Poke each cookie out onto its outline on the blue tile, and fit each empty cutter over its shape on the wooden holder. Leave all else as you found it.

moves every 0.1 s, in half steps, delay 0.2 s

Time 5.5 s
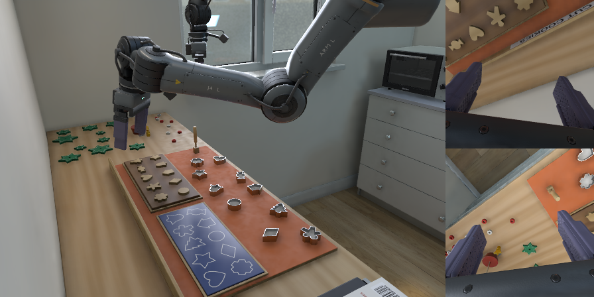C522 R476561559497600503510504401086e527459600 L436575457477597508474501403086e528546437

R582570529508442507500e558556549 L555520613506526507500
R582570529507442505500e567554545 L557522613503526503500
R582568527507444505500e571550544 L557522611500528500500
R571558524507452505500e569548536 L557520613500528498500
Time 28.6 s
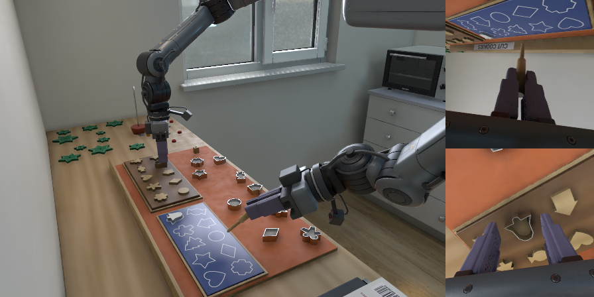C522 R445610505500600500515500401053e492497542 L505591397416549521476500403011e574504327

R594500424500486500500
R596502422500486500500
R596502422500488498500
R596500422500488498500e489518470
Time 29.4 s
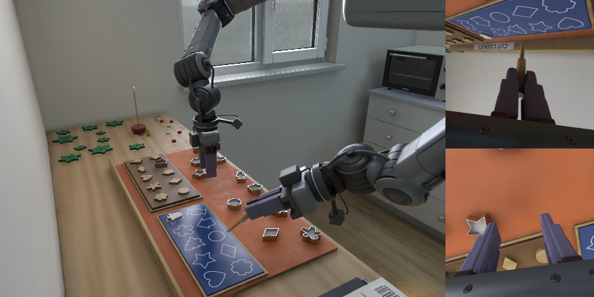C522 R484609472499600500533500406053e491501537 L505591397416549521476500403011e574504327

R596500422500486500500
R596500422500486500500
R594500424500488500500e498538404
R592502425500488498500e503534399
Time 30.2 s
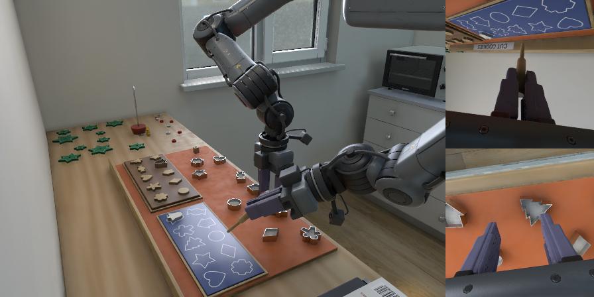C522 R525610439499600500552500414053e489518502 L505591396416550521476500403011e574504327

R505508495
hold
hold
hold
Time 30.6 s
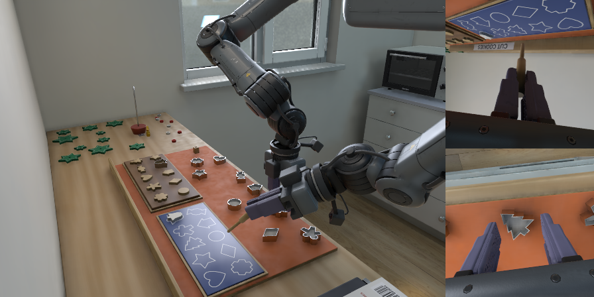C522 R529613436500600500553501415053e492522495 L505591397416549521476500403011e574504327

R500500500
R500504500
R498510500
R498518500
R498524500
R500522500
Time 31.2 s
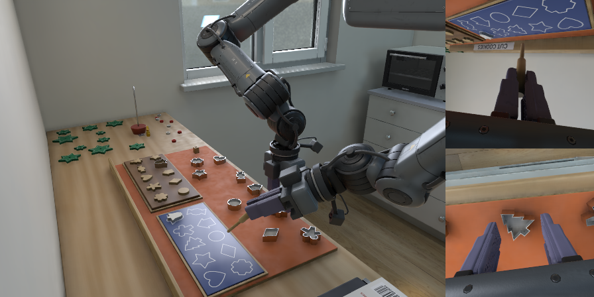C522 R529614436500600500553500415053e492522496 L505591397416549521476500403011e574504327

R500516500
R500508500
hold
R500502500
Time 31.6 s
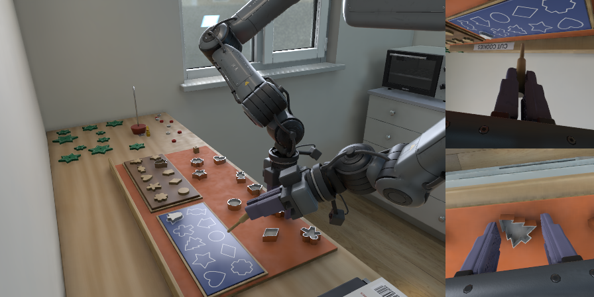C522 R528619436500600500553501415053e493524496 L505591396416550521476500403011e574504327

hold
hold
R500500500500500500460
R500500500500500500460
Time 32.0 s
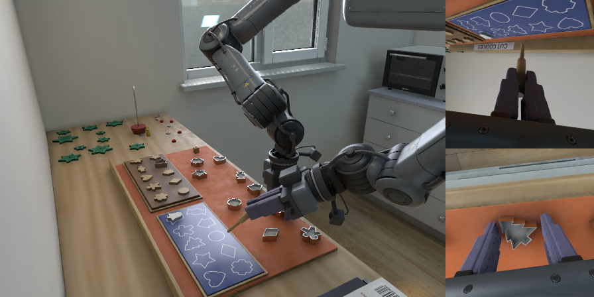C522 R528619436500600500553500415053e493524496 L505591396416549521476500403011e574504327

R500500500500500500460
hold
R500498500500500500460
R500498500500500500490
R500500500500500500490
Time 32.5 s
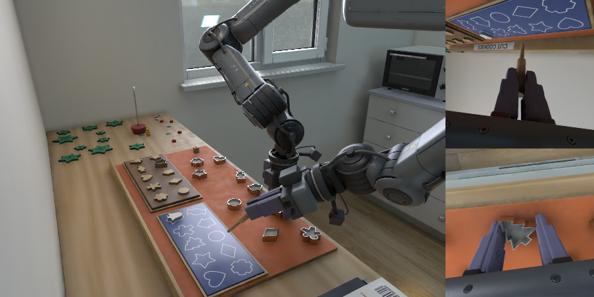C522 R528619436500600500553500415041e493524496 L505591397416549521476500403011e574504327

R500500500500500500490
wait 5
R500484500
R500466500500498500500
R491458496500488500500
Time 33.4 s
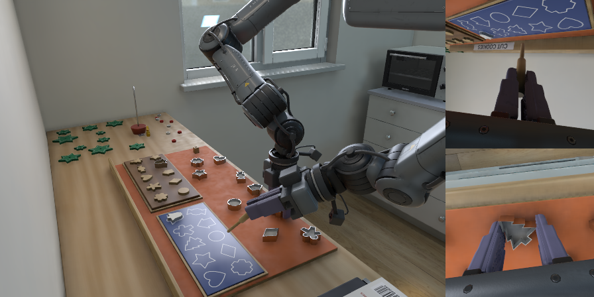C522 R528619436500600500553500415041e493524496 L505591397416549521476500403011e574504327

R481462490500474500500
R465474481500448500500e478464484
R451486474500424500500e477460478
R440494470500414500500e479462478
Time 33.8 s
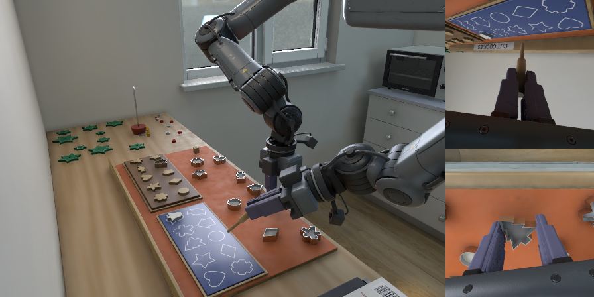C522 R526610435500600500565500424041e491520496 L505591397416549521476500403011e574504327

R440498468500410498500e482464475
R440498468500408500500
R440500468500410500500
R440500468500410500500
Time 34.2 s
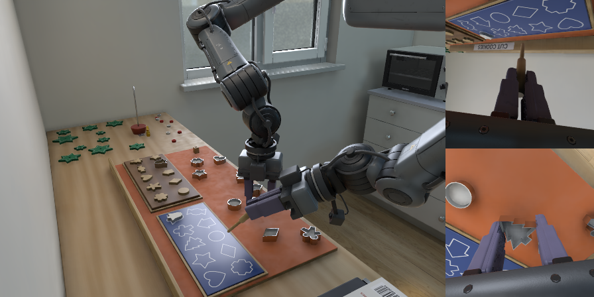C522 R513609428500600500598500481041e486511491 L505591397416549521476500403011e574504327

R440500468500408500500e491464467
R440500468498408500500e492462463
R440500468498408500500e496464462 L500500502500498500500
R440498470500410500500 L499500515500492500500e506522507
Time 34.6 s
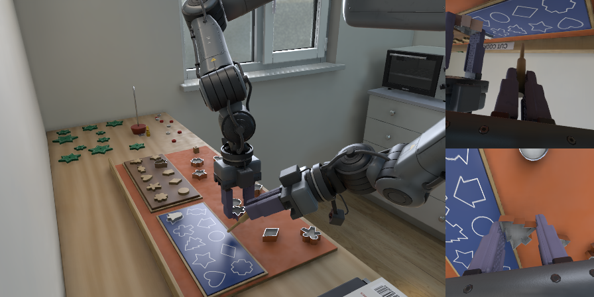C522 R501609422500600500591499541041e484504484 L505591397416549521476500403011e574504327

R442500468500410500500 L492502530500484500500e512552520
R442504469498410500500 L477506556500466500500e508596558
R443506471498412502500 L460510572500450500500e498624603
R448512478500422502500 L447516556500450500500e484602614
